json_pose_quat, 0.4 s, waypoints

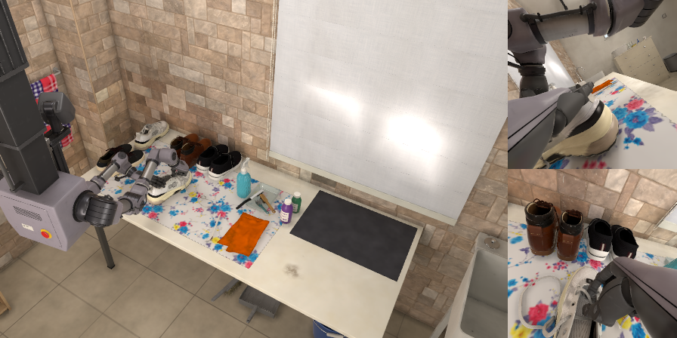R 693 -151 835, -5 31 -95, 84 -50 -20, 2, tips 15 34 125, 21 58 125, 5 44 74, -11 40 66, -27 37 59. L 550 -61 788, -13 -48 -87, -2 88 -48, 33, tips 57 -103 74, 31 -149 90, 5 -153 102, -20 -144 97, -44 -122 85. Base. Camera -801 -1125 2333, 73 25 -64, 35 -94 2
{"right": {"position": [0.693, -0.151, 0.835], "rotation": [0.147, -0.864, -0.478, -0.055], "gripper": 0.002, "thumb": [0.015, 0.034, 0.125], "index": [0.021, 0.058, 0.125], "middle": [0.005, 0.044, 0.074], "ring": [-0.011, 0.040, 0.066], "little": [-0.027, 0.037, 0.059]}, "left": {"position": [0.550, -0.061, 0.788], "rotation": [0.064, -0.005, -0.966, 0.249], "gripper": 0.033, "thumb": [0.057, -0.103, 0.074], "index": [0.031, -0.149, 0.090], "middle": [0.005, -0.153, 0.102], "ring": [-0.020, -0.144, 0.097], "little": [-0.044, -0.122, 0.085]}, "base": [0.000, 0.000, 0.000]}

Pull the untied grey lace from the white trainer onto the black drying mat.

{"right": {"position": [0.691, -0.150, 0.831], "rotation": [0.149, -0.864, -0.478, -0.054], "gripper": 0.000, "thumb": [0.015, 0.038, 0.125], "index": [0.021, 0.054, 0.126]}, "left": {"position": [0.545, -0.056, 0.773], "rotation": [0.086, 0.009, -0.971, 0.224], "gripper": 0.032, "thumb": [0.056, -0.104, 0.075], "index": [0.025, -0.148, 0.088], "middle": [0.005, -0.153, 0.103], "ring": [-0.013, -0.131, 0.110], "little": [-0.043, -0.117, 0.090]}}
